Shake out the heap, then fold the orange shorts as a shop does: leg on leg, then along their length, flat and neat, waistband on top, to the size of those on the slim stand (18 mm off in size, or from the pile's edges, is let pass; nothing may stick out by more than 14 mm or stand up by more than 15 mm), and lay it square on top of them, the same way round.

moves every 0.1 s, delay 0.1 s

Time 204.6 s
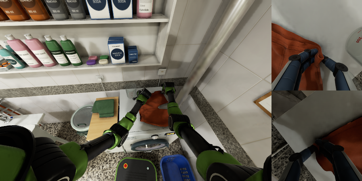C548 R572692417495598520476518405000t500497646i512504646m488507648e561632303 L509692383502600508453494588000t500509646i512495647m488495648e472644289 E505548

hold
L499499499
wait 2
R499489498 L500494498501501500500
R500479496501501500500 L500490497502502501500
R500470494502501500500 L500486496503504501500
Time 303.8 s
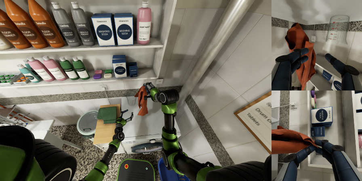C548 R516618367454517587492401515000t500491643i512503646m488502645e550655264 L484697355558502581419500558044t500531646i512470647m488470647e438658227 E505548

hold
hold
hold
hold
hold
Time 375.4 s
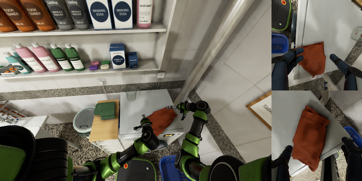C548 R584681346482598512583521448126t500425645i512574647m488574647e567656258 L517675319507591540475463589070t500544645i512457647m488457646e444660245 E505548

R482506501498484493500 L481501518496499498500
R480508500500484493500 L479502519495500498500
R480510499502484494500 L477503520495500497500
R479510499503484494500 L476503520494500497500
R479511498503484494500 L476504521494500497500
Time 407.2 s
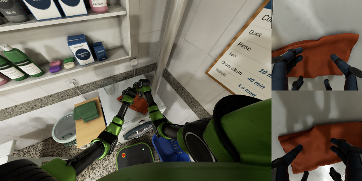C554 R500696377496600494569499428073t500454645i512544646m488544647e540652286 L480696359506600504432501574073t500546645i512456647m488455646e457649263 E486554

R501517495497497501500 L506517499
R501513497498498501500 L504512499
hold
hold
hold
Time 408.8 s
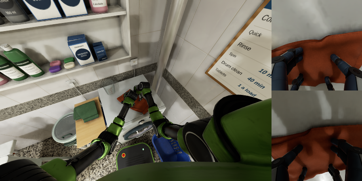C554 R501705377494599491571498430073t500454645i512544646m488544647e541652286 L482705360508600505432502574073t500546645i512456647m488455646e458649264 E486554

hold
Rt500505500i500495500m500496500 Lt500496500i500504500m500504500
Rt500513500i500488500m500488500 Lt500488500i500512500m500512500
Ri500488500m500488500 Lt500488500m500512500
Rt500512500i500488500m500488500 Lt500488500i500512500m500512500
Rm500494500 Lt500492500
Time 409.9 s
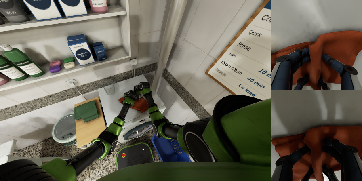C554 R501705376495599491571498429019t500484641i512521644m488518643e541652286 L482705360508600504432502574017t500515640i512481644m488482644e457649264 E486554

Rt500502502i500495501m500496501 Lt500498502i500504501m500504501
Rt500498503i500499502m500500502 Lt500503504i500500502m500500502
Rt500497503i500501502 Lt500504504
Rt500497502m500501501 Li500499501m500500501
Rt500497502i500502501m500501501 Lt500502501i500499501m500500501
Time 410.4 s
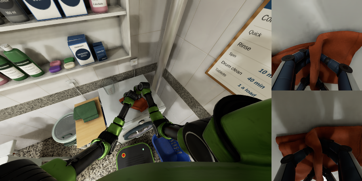C554 R501705376495599491571498429012t500486643i512515644m488515645e541652286 L482705360508600504432502574012t500515644i512485645m488485645e457649264 E486554

Rt500497502 Lt500502501m500499501
Rt500496502i500502501m500501501 Li500499501
Ri500502502m500501501 Lt500502501
Li500498501
Ri500502501 Lt500502501m500499501
Ri500502501
Rt500498501
hold
Li500499501
hold
Rt500500501 Lt500499500i500500501m500501500
Rt500506498i500496499m500495498 Lt500493498i500505499m500506498
Rt500513495i500491497m500489496 Lt500485494i500511497m500511496
Rt500518492i500486495m500485495 Lt500481491i500515494m500515494
Lt500484492i500513495m500513495
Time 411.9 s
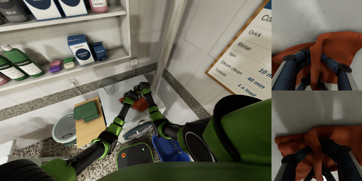C554 R501705376495599491571498429006t500489642i512512644m488512644e541652286 L482705360508600504432502574005t500511643i512488645m488488645e458649264 E486554

Ri500489497m500488496 Lm500513495
hold
Ri500490496m500488495
Rt500514494i500490496
Rm500487495
Ri500490496
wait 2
R500497499 L499497499
R500494499 L499494499
R500490500 L499490499
R500488500t500515493i500489496 L499488499
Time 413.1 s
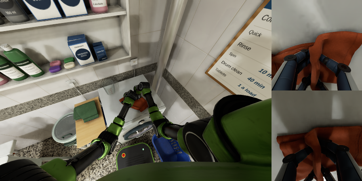C554 R500705376495599491571498430004t500490643i512510644m488511645e541652286 L482705360508600504432502574003t500509642i512489645m488489645e457649264 E486554

R500487500 L499487499
R500486499 L499486499
R500484500 L499484499
R500481499 L499481499
R500479499 L499479499
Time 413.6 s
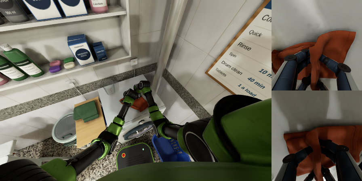C554 R500700376495599491571498430004t500490643i512510645m488511645e540652286 L482700360508600504432502574003t500509642i512489645m488489645e457649264 E486554

R500477499 L499477499
R500477499 L499477499
R500476500 L499477499
R500477499 L499477498
R500478499 L500478499
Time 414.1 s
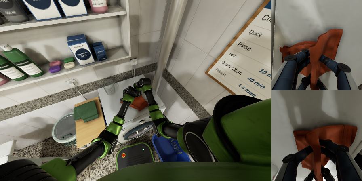C554 R500691376494599491571498430004t500490643i512510645m488511645e540652287 L482691360508600505432502574003t500509642i512489645m488489645e458648265 E486554

R500484499 L500484498
L500490499
R500495499
hold
hold
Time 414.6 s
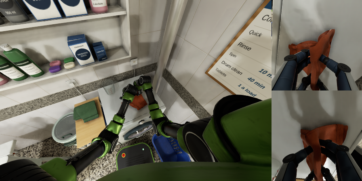C554 R501687376495599491571498430004t500490643i512510645m488511645e540651288 L482686360508600504432502574003t500509642i512489645m488489645e458648266 E486554

L499499498
hold
R500493499 L499494498
R500486499 L499487498
R500480498 L500480498
R500477498 L500477497
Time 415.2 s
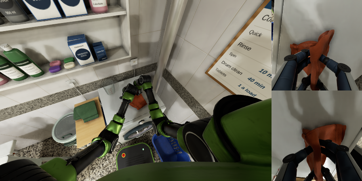C554 R501684376495599491571498430004t500490643i512510645m488511645e540651288 L482684360508600505432502574003t500509642i512489645m488489645e458648266 E486554

R500476498 L500476497
R501475497 L500475497
R501476497 L500475497
R501476497 L500475497
R501476498 L500476497
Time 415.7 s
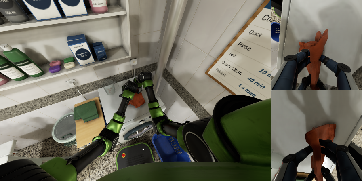C554 R501675375495599491571498430004t500490643i512510645m488511645e539650290 L483675359508600505432502574003t500509642i512489645m488489645e459647268 E486554

R501475498 L500476497
R502475496 L501475495500501500500
R504474494501501501500 L503475494501502500500
R506474492501502501500 L504474493502502501500
R507474491502503502500 L505475492502502501500
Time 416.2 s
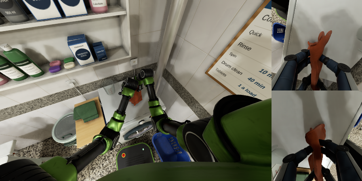C554 R502666374494599492571499429004t500490643i512510645m488511645e539650292 L484666358508600505434501575003t500509642i512489645m488489645e461646269 E486554

R507475490 L505474492502502502500
R507475490502503502500 L505475492502503502500
R507475491 L505475492
R508475491502503502500 L505476492502503501500
R506480493501502501500 L504481494501502501500
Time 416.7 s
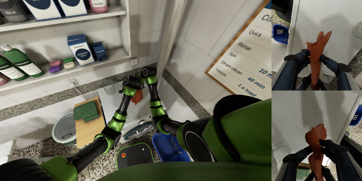C554 R504657372491599494568502427004t500490643i512510645m488511645e539650292 L485657356506600507436498577003t500509642i512489645m488489645e462645270 E486554

L502487495
hold
L499497498
hold
hold
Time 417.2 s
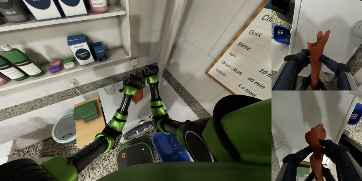C554 R505653370490599495567503426004t500490643i512510645m488511645e540649292 L486653355505600508437497577003t500509642i512489645m488489645e463645270 E486554

hold
hold
hold
hold
hold
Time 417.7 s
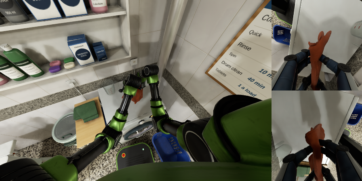C554 R505653370491599495567503426004t500490643i512510645m488511645e540649293 L486653355505600508437497577003t500509642i512489645m488489645e463645271 E486554

hold
hold
hold
hold
hold
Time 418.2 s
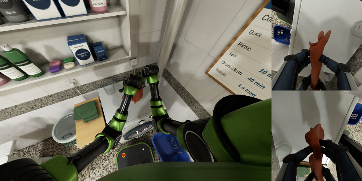C554 R505653370491599495567503426004t500490643i512510645m488511645e540649292 L486653355505600508437497577003t500509642i512489645m488489645e463645271 E486554

hold
hold
hold
hold
hold
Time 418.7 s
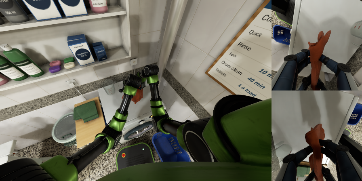C554 R505653370491599495567503426004t500490643i512510645m488511645e540649292 L486653355505600508437497577003t500509642i512489645m488489645e463645271 E486554

hold
hold
hold
hold
B500502500
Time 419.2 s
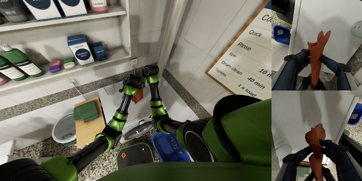C554 R505653370491599495567503426004t500490643i512510645m488511645e540649293 L486653355505600508437497577003t500509642i512489645m488489645e463645271 E486554

B499507500
B497516500
B495525500
B494534500
B492541501
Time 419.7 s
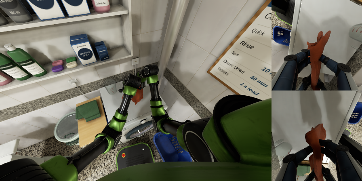C554 R504653370490599495567503426004t500490643i512510645m488511645e538649292 L485653354505600508437497577003t500509642i512489645m488489645e462645270 E486554

B491548501
B490554501
B489560500
B488565500
B488569500
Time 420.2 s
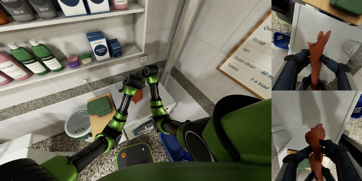C554 R505653370490599495567503426004t500490643i512510645m488511645e539649292 L486653354505600508437497577003t500509642i512489645m488489645e462645270 E486554

B487572501
B487573501
B486574501
B487573501
B487572501
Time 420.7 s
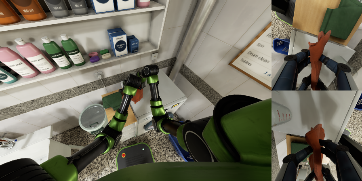C554 R505653370491599495567503426004t500490643i512510645m488511645e540649292 L486653355505600508437497577003t500509642i512489645m488489645e464645271 E486554

B488569501
R501500499 B488566500
B488562500
B489556501
B491550501
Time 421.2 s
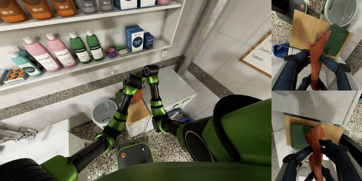C554 R506653370491599495567503426004t500490643i512510645m488511645e541650293 L487653355505600508437497577003t500509642i512489645m488489645e464645271 E486554

B493543501
B494535500
B495526500
B496518500
B498510500
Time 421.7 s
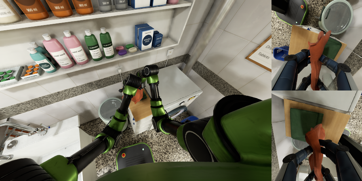C554 R506653370491599495567503426004t500490643i512510645m488511645e541650293 L487653355505600508437497577003t500509642i512489645m488489645e465645271 E486554

hold
hold
hold
hold
hold
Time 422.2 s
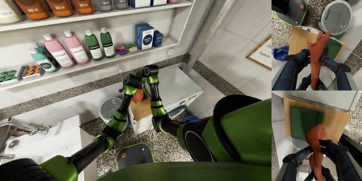C554 R505654370490599495567503426004t500490643i512510645m488511645e539650292 L486653355505600508437497577003t500509642i512489645m488489645e463645270 E486554

hold
hold
hold
hold
R500499499
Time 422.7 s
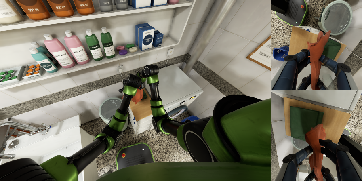C554 R505653370491599495567503426004t500490643i512510645m488511645e540650292 L486653355505600508437497577003t500509642i512489645m488489645e463645271 E486554

R500499498 L500499498
R507500492501501500500 L506500493501501500500
R517501484501503501500m500487495 L515501486501503501500
R526501477501504501500 L523502480502504501500
R531501473501505501500 L528502476502505501500
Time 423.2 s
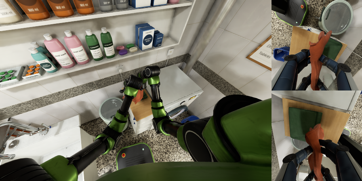C554 R509654367490599496566504425004t500490643i512510645m488511645e542651288 L490654352505600509439496579003t500509642i512489645m488489645e465645268 E486554

R532502472502505501500 L529502475502505501500i500512496
R532503472502505501500 L529503475502505501500
R531504470502506501500 L528503474502505501500
R531505468501506501500 L527505472502505501500m500513495
R530506466501506501500 L526507469501506501500i500511495
